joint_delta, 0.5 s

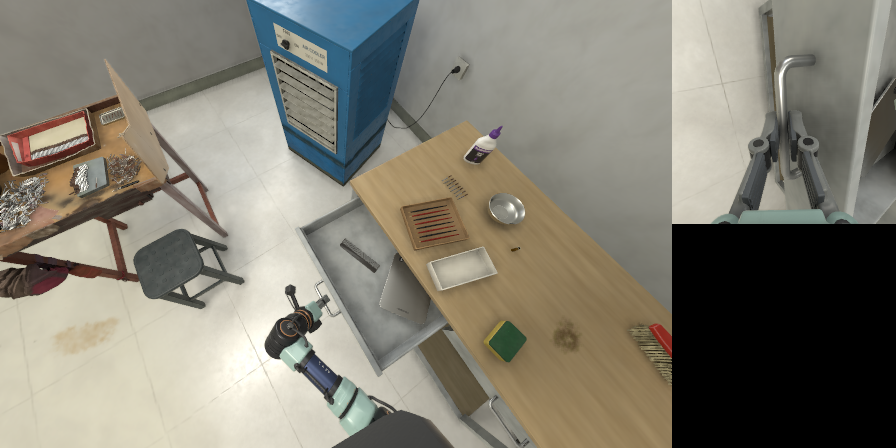R joints -26 -9 96 -34 -90 20, 300 -3 51, 21 -53 -82, 7 -83 55, 9. Torso joints 260. Base. Camera 251 -26 868, 33 -16 -93, -43 -90 0

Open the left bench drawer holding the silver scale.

R429526480517464554492 B500500500
